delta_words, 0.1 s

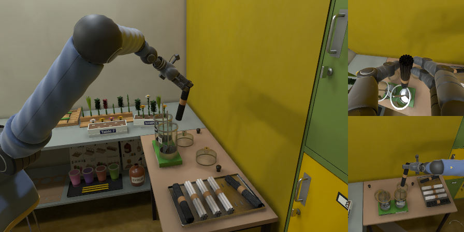R 53 360 1250, 63 63 46, 39 25 -89, 28, tips 0 -26 176, 15 26 178, -15 24 178. Base. Camera 1603, -1 39 92, 100 2 0

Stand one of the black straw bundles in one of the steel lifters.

R left 32 up 27 away 49 tipnear 2 ccw 8 tipright 6 close 15t500514495i500489497m500491497 B500500500
